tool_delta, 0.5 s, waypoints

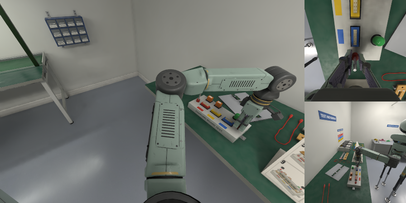R 419 458 356, 0 100 -1, 84 0 54, 17. Base. Head 23 41. Camera 535, 0 66 75, 100 0 0

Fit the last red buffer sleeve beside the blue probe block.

R500500514500500500483 B500500500
